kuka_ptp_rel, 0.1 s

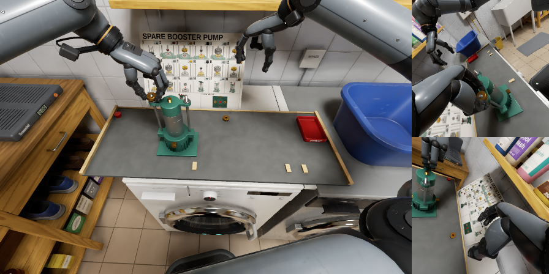R joints 52 82 -31 112 93 -70 8, 583 -256 276, 0 -1 -100, 81 58 -1, 67, tips 16 5 124, 27 88 125, 6 89 125, -13 41 67. L joints 84 60 -63 99 124 -72 -44, 538 49 240, -1 0 -100, 17 99 0, 19, tips 17 -28 123, 25 -64 125, 6 -62 125, -14 -42 57. Torso joints 648. Base. Head -12 52. Camera 124 -16 547, 61 -13 -78, -21 -98 0

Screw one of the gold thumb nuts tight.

R: PTP_REL {A1 -0.09, A2 0.06, A3 0.03, A4 0.03, A5 0.02, A6 0.07, A7 -0.03}
R: GRIP(68.1)
L: PTP_REL {A1 1.23, A2 -4.34, A3 -0.05, A4 -5.92, A5 1.89, A6 -7.66, A7 -10.22}
L: GRIP(4.3)
